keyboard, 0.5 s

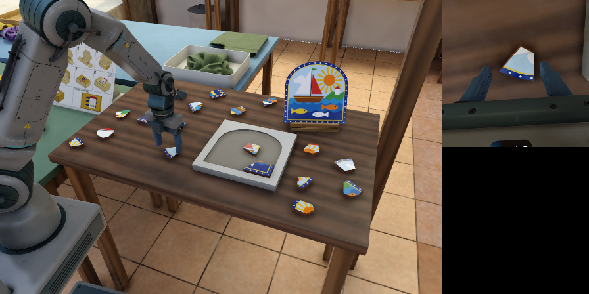R -189 657 851, 0 100 0, 86 0 -51, 69. Base. Camera 690, -2 62 79, 100 3 0

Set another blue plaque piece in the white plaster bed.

> f13 s1
